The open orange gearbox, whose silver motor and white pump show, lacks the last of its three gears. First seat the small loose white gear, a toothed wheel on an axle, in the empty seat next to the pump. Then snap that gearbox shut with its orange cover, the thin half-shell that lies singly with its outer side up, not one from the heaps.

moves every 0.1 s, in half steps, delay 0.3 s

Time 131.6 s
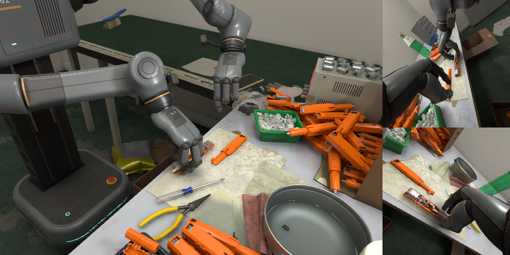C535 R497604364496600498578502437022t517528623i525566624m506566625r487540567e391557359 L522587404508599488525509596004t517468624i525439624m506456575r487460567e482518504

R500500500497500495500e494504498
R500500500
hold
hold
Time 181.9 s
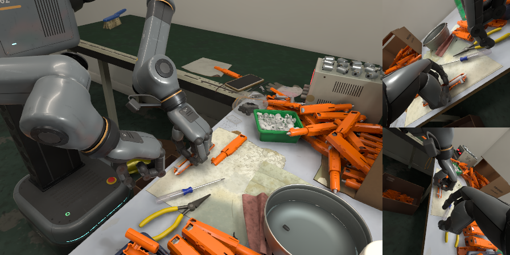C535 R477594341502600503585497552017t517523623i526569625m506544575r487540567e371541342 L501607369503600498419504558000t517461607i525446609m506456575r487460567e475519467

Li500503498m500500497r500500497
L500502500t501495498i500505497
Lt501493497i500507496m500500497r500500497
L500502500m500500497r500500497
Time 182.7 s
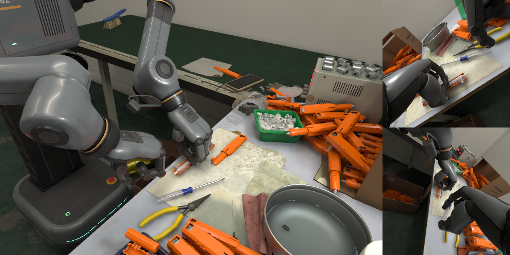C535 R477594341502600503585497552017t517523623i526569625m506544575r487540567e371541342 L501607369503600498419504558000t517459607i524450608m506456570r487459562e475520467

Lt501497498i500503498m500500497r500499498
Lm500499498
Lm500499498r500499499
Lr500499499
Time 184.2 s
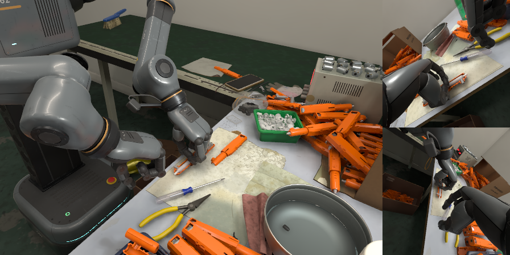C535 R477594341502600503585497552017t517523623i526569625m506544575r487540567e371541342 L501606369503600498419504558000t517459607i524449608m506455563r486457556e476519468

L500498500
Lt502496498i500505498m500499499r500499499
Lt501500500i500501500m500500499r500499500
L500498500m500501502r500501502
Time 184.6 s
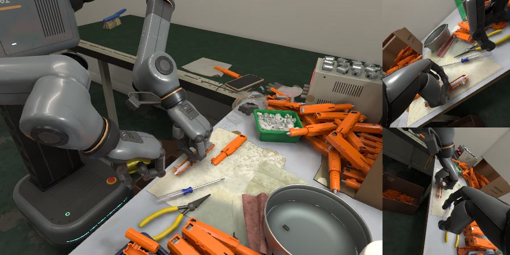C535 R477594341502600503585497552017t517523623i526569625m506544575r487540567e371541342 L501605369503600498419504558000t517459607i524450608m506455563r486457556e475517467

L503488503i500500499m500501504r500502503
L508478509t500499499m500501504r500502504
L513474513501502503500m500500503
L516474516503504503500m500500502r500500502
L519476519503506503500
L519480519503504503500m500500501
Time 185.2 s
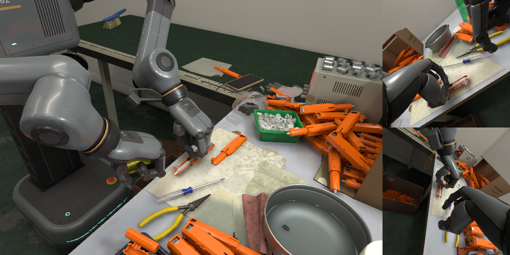C535 R477594341502600503585497552017t517523623i526569625m506544575r487540567e371541342 L502602371503600498419503558000t517460607i524448608m506456567r487459559e476515470

L511486510501502503500
L503494503
hold
hold
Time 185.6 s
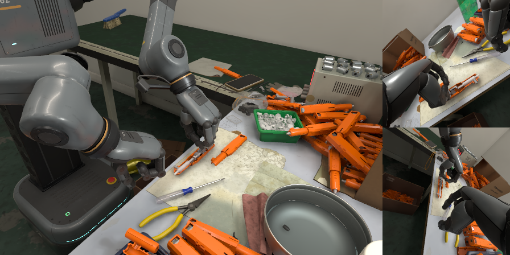C535 R477594341502600503585497552017t517523623i526569625m506544575r487540567e371541342 L506597374500600500421500561000t516460607i524448608m506456568r487459561e477512474

Lt501499500i500501500
Lt509495501i501490507m500501506r500501502
Lt530483500i503462513m500495531r501504515
Lt542469491i507426500m500457555r500483548
Lt538457478i507427486m500402535r495434555
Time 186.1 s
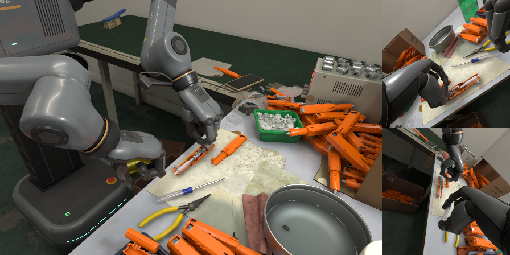C535 R477594341502600503585497552017t517523623i526569625m506544575r487540567e371541342 L506597375500600500421500561000t518459608i524446610m506456570r487459561e477512474

Lt516454468i505452479m500398501r492400524
Lt499466474i502481486r492412488
Lt491481485i501492493m500486491r496463484
Lt494496499i499506506m500507505r499492493
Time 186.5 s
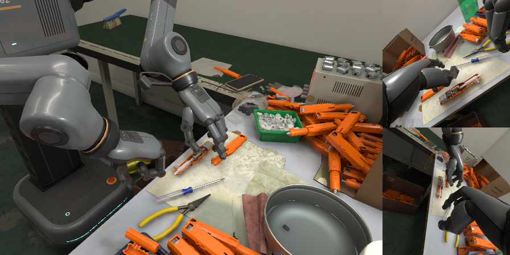C535 R477594341502600503585497552017t517523623i526569625m506544575r487540567e371541342 L506597375500600500421500561031t568417589i532367606m506371620r483402622e477512474

Lt496513509i496536524m500546520r502523513
Lt490528513i493569527m500586499r506565512
Lt479540509i492579515m500587468r508591480
Lt468543498i495555502m500556453r506572454
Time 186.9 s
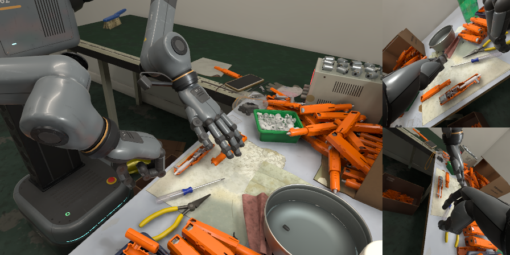C535 R477594341502600503586497552017t517523623i526569625m506544575r487540567e371541342 L506597375500600500421500561016t559402579i532371610m506367617r479367607e477512474

Lt474532494r502533455
Lm500504488
Lt490508493i500498500m500501494r500501493
Lt492504495i500495502r500499495
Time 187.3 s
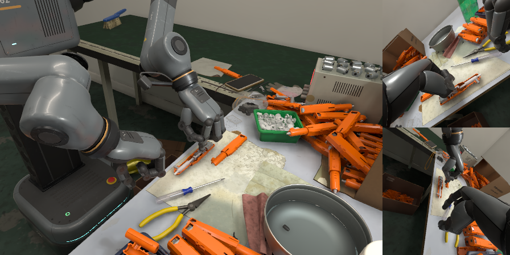C535 R477594341502600503585497552017t517523623i526569625m506544575r487540567e371541342 L506597375500600500421500561000t535448588i523454623m506455581r487460576e477512474

Rt500497501i500505501m500500504 Lr500499497
Rt500486502i502517502m500505522 Lt492504495i501491504
Rt500473501i502526501m500527543 Lt493504496i501490504
Rt500471498i503530497m500552543 Lt493504495
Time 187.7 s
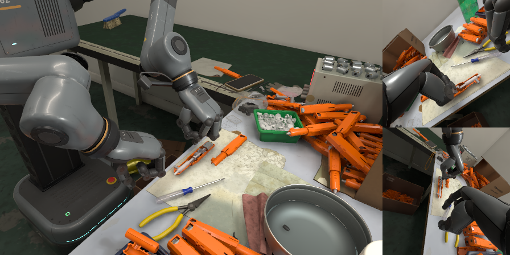C535 R477594341502600503586497552018t517522624i526570625m506544576r487540567e371541342 L506597375500600500421500561000t534453586i523463619m506456575r487460567e477512474

Rt500477496m500556526 Lt493505496i501489505
Ri501511497m500539507 Lt493505495
Rm500518500 Lt493505496
Lt497501497i500495502
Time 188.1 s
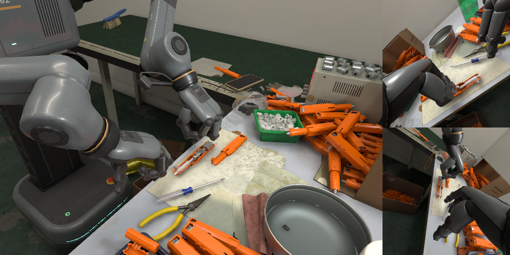C535 R477594341502600503585497552078t517495624i528599625m506579623r487540567e371541342 L506597375500600500421500561000t535454586i522466617m506456575r487460567e477512474

Rt500503501i500499501m500500499 Lt498499498
R504500501500510500500t500512502i499489502m500493500 L511486510t498499498i500499501
R508502501500524500500t500517502i498484502m500488500 L526466528t498498499e504474527
R510502501500532500500t500515500i499489500m500487500 L541460541500498500500t498499499i500501500e505470535
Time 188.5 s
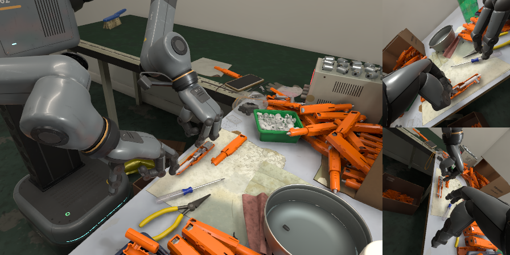C535 R477594341502600503585497552096t517487622i529606623m506606625r487540567e371541342 L506597375500600500421500561000t527459582i523454623m506456575r487460567e477512474

R509500503500534500500t500510500i500495498m500488500 L552472551t498499499i500499500e508482545
R510502501499534502500t500510500i500496499m500488500 L562486555500498500500e509492543
R512502502500534500500t500513500i499490500m500488500 L567492557500496500500t499499499e507494541
R512502502500534500500t500512500i499488500m500488500 L567492557500496500500i500502500e506496538
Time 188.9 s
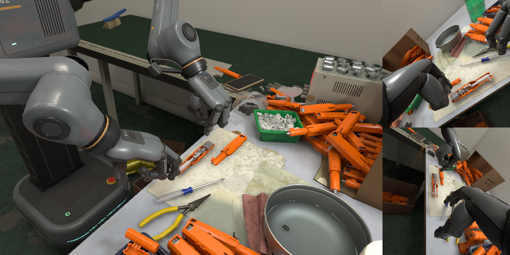C535 R479594341502600503595498532070t517505624i528591625m506592624r487540567e368541341 L514590383500600500420500560000t525457581i523454623m506456575r487460567e478507481

R512502502500532500500t500510500i499489500m500488500 L563492557500496500500e504496537
R512500502500532500500t500509500i499489500m500488500 L547496543t500499500
R512500502500534500500t500505500i499491500m500493500 L521498518i500499500
R512502502500534500500t501508498i500494499m500496499r500500499 Li500499500
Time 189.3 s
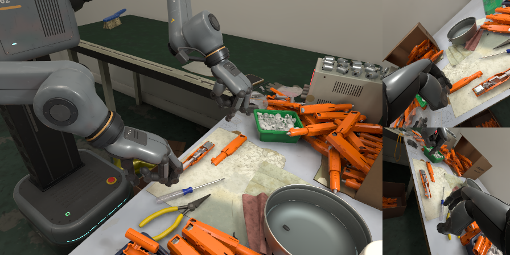C535 R482594341502600502600498507043t517519624i526579625m506577625r487540567e368540341 L529588395500600500419500558000t524457581i523454623m506456575r487460567e479506490

R510504501500534500500t500500499i500497500m500498500r500499500 Li500501500
R510502501500534500500t500501500i500497500r500499500 L498500499i500499501
R512500502500534500500t501513497i499492498m500493498r500500498
R512502502500534500500t500500501i500498500m500498500r500501500
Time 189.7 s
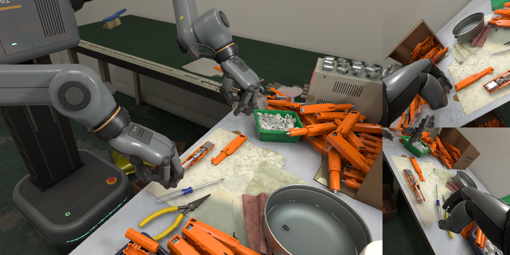C535 R484595341501600501598499481027t517526623i526570624m506569624r487540566e370542342 L532588397500600500418500558000t524456581i523454623m506456575r487460567e480506491

R513502500500534500500t500504499i500496499m500497499r500501500
R512502502499534502500t501511496i499493498m500493498r500500498
R512500502499534502500t499497501i500502501m500502501r500500501
R512500502500534500500
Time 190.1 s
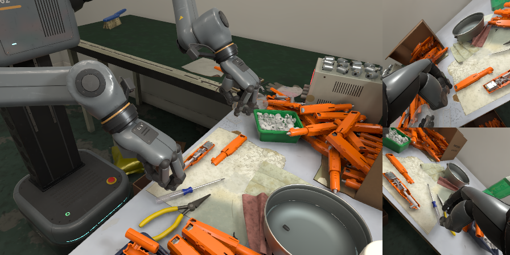C535 R487595342501600501590499456020t517530623i525566624m506565624r487540566e374544344 L531588398500600500418500558000t524456581i524452624m506456575r487460567e480506491

R512502502500534500500t499490503e527500513
R510502501498532499500i500502500
R510502501497532501500
R512500502499534502500
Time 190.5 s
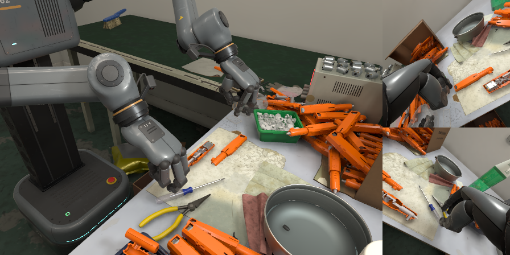C535 R490595342501600501575500434023t517528623i525567625m506567624r487540567e380545347 L531588398500600500418500558000t524456581i524452624m506456575r487460567e480506491

R512502502500534500500
R512502502500534500500
R512502502500534500500
R508500501500524500500
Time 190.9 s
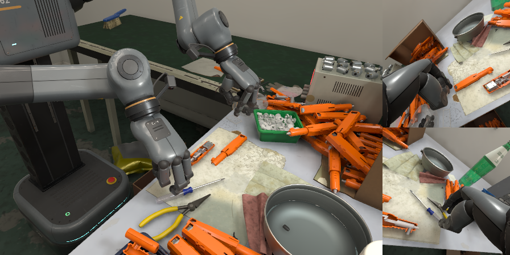C535 R492596342500600500556500417024t517527624i525567625m506567625r487540567e387546351 L531588398500600500418500558000t524456581i524452624m506456575r487460567e480506491

R504500501
hold
hold
R498502499
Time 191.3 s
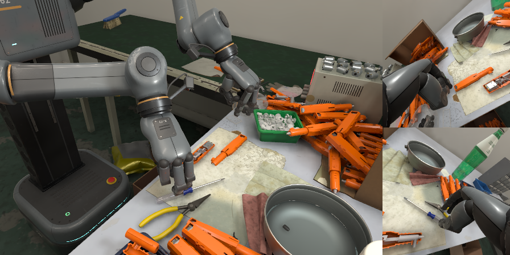C535 R494596343500600500541500409024t517527624i525567625m506567625r487540567e392547356 L532588398500600500418500558000t524456581i524452624m506456575r487460567e480506491

R496514499
R494524500501500503500
R494528500
R496526501
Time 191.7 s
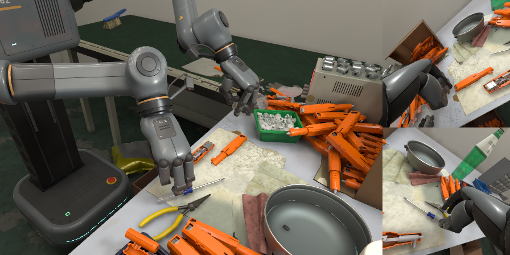C535 R493597342500600500541500409024t517527624i525567625m506567625r487540567e392547355 L531588398500600500418500558000t524456581i524452624m506456575r487460567e480506491

R498522499
R498516499e498500499
R498510499
hold
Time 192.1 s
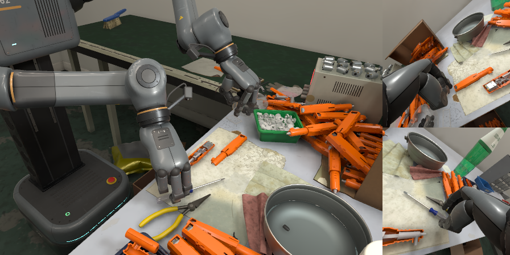C535 R492603342499600501541501409024t517527624i525567625m506567625r487540567e392550356 L531588398500600500418500558000t524456581i524452624m506456575r487460567e480506491

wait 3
R500502500
R500504500
R500506500
R500504500
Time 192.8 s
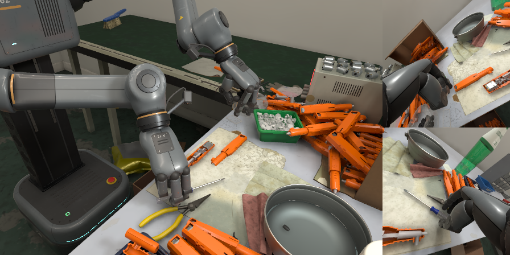C535 R492604342499600501541501409024t517527624i525567625m506567625r487540567e392549356 L531588398500600500418500558000t524456581i524452624m506456575r487460567e480506491

R500504500
R500504500
R500506500
R500506500
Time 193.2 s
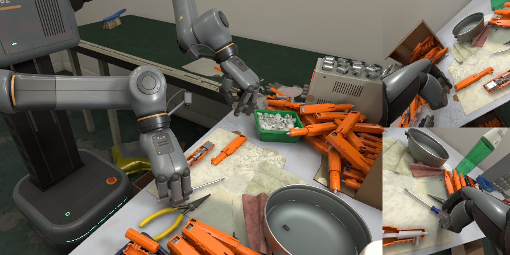C535 R492605342499600501541501409024t517527624i525567625m506567625r487540567e392550356 L531588398500600500418500558000t524456581i524452624m506456575r487460567e480506491

R500500500
hold
hold
hold
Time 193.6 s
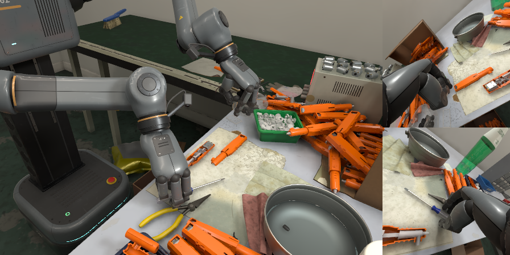C535 R492606343499600501541501409024t517527624i525567625m506567624r487540567e392550356 L531588398500600500418500558000t524456581i524452624m506456575r487460567e480506491

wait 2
Rt500504500i500497500m500497500
Rt500506500i500495500m500495500
hold
Rt500505500i500495500m500495500
Rt500504500i500495500m500495500
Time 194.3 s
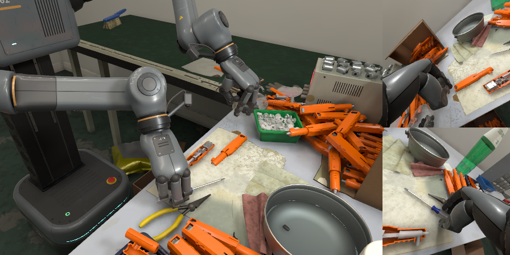C535 R492606342499600501541501409019t517529624i525565625m506564625r487540567e392550356 L531588398500600500418500558000t524456581i524452624m506456575r487460567e480506491

Rt500504500i500495500m500495500
Rt500500499m500499500
Rt501506498i500498499m500498499r500500499
R500500500t501508498i500498499r500500497
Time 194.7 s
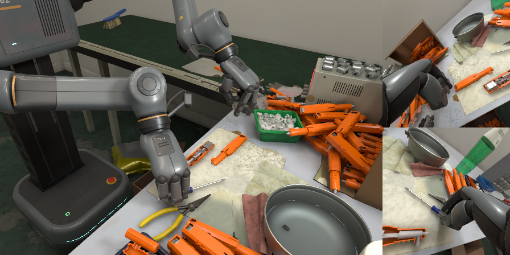C535 R492606342499600501541501409010t517534624i525560625m506559625r487540567e392550356 L531588398500600500418500558000t524456581i524452624m506456575r487460567e480506491

Ri500498499m500497499
Ri500497499r500500497
Ri500496499r500500498
Rt500506498m500497498
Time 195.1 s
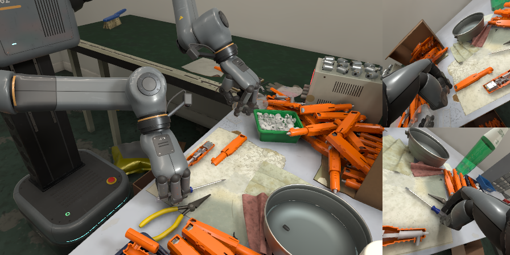C535 R492606342499600501541501409008t517535623i525560625m506559625r487541565e392550356 L531588398500600500418500558000t524456581i524452624m506456575r487460567e480506491

Rr500500499
R500494500
R500490500
R500486500
R498482499
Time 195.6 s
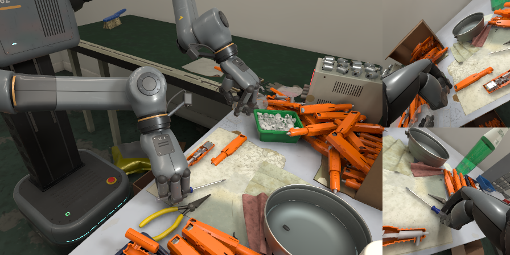C535 R492606342499600501541501409007t517535623i525559625m506558624r487541563e392550356 L531588398500600500418500558000t524456581i524452624m506456575r487460567e480506491

R498476499m500499500
R500476500t500502499i500499499m500499500r500501499
R501486503t500496502i500500501m500500502r500500504
Rt500498502i500498501m500498502
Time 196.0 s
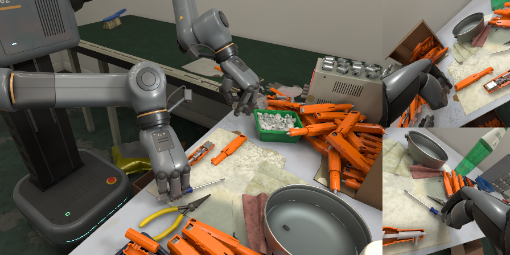C535 R492602342499600501541501409000t517541622i524556624m506556623r487541562e391548355 L531588398500600500418500558000t524456581i524452624m506456575r487460567e480506491

R500500500t500499502m500497501r500499504
Rt500502501i500496500m500496500
Rt499499501i500503501m500496498
Rt499484503i502519504m500490488
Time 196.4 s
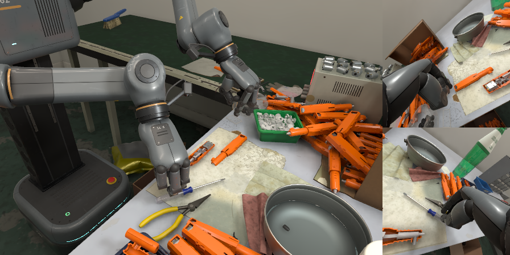C535 R492599342499600501541501409000t517539623i524555625m506555625r487540566e391548355 L531588398500600500418500558000t524456581i524452624m506456575r487460567e480506491

Rt500467502i503534503m500486470
Rt501460499i504543498m500491462
Rt502470498i503532496m500501465
Rt500477496i502520496
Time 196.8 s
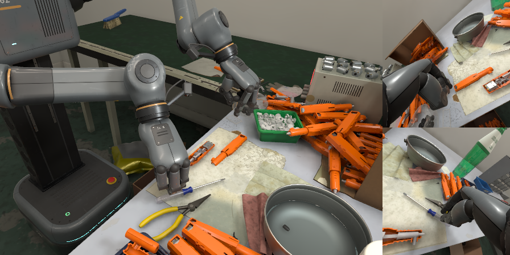C535 R492599342499600501541501409008t516531626i525565628m506546617r487540566e391548355 L531588398500600500418500558000t524456581i524452624m506456575r487460567e480506491

Rt500486497
Rm500502497
Rm500501499
R500502500500506500500t500508501i500494501
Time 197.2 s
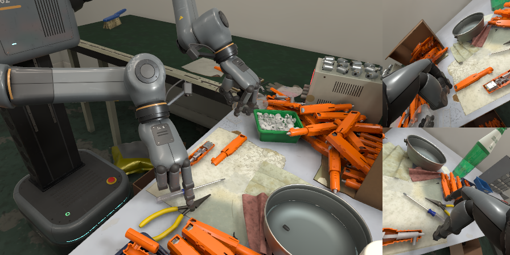C535 R492599342499600501541501409064t517493624i529604624m506543577r487540566e391548355 L531588398500600500418500558000t524456581i524452624m506456575r487460567e480506491

R499506502498516499500t500515501i499489501
R501508503499522497500t500516497i499490500
R500510500499524497500t500512493i500493499
R500508500498518499500t500512486i500493493
